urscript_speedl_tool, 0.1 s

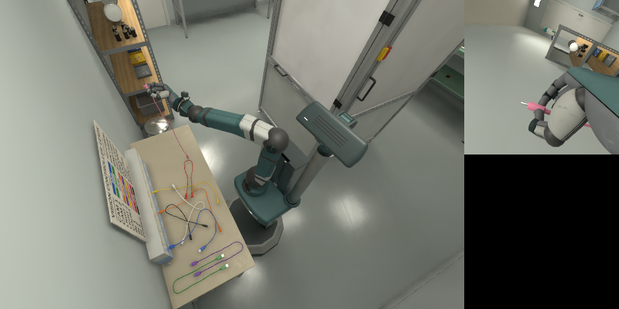R -358 604 715, -93 -34 -17, -22 12 97, 2, tips 18 34 106, 18 56 109, 7 45 63. Base. Camera 1283, 1 84 54, 100 -1 0

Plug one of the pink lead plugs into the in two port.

speedl(in_tool([0.000, 0.000, 0.000, 0.00, 0.00, 0.00]), a=5)
rq_move(255)
set_thumb([0.000, 0.000, 0.000])
set_index([0.000, 0.000, 0.000])
set_middle([0.000, 0.000, 0.000])
set_base([0.000, 0.000, 0.00])
